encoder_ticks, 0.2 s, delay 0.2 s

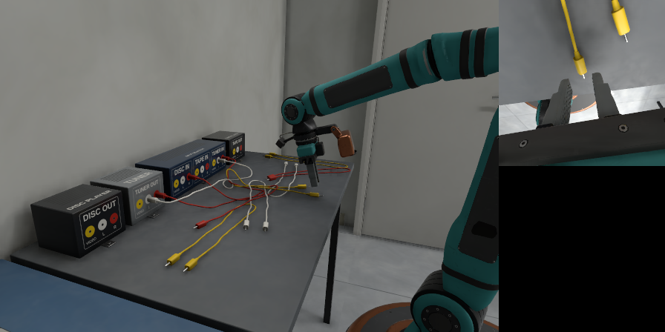R joints 29 -11 123 -7 82 156, 405 -217 854, -26 1 -97, -5 -100 0, 28. Camera 361 769 1198, 24 -93 -29, -97 -25 1
2374,1922,3446,1973,2978,3820,28

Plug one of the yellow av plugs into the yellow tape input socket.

2373,1936,3476,1974,2931,3818,28
